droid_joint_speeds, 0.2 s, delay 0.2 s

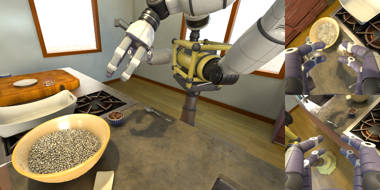R joints 75 25 -41 119 -75 85 -77, 465 40 247, -13 74 -66, 97 -4 -23, 66, tips 29 -47 235, 29 44 235, -29 44 235, -29 -44 235. L joints 1 139 18 122 -77 64 -45, 631 544 287, 53 30 -79, 6 -95 -32, 59, tips 29 47 231, 29 -37 214, -29 -37 214, -29 37 214. Torso joints 537. Camera 591 1095 466, -11 -90 -43, -99 11 3

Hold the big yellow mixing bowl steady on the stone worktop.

[0.01, -0.01, 0.00, -0.01, 0.00, 0.00, 0.01, 0.79, 0.000, 0.011, -0.002, 0.000, 0.000, 0.000, 0.000, 0.000, 0.000, 0.000, 0.000, 0.000, -0.58, -0.01, 0.25, -0.37, -0.09, 0.05, 0.12, 0.76, 0.000, 0.012, 0.002, 0.000, 0.000, -0.005, 0.000, 0.000, -0.005, 0.000, -0.001, -0.007, -0.004]
